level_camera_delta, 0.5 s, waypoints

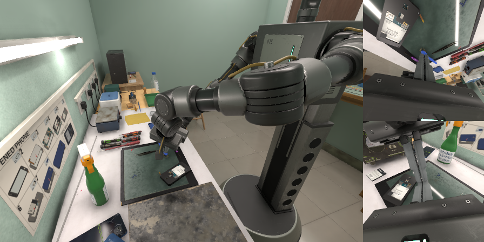R -70 438 557, -43 38 -82, -90 -30 33, 1. L -68 418 544, -11 86 50, -90 -30 32, 2. Camera 521, 0 48 88, 100 0 0

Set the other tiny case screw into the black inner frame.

R500500500500500500508 L500500500500500500503
